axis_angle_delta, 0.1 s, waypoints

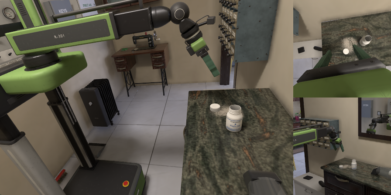R 790 89 195, 46 6 -88, 12 -99 0, 84. Camera 734 -611 474, -30 82 -48, 95 24 -17

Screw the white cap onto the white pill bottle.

position: 0.0 0.0 -2.8; rotation: 0.13 -0.99 0.00 1.1
